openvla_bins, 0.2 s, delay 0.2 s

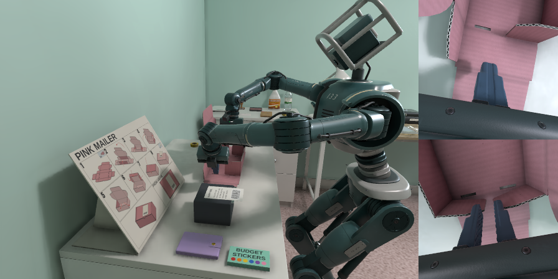R 106 14 1303, -2 98 22, -98 -6 19, 18. L 26 118 1030, 12 66 74, 98 5 -20, 0. Base. Camera 483, -1 -95 -30

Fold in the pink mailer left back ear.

128 128 128 128 128 128 42 112 125 144 152 129 124 0 128 128 128
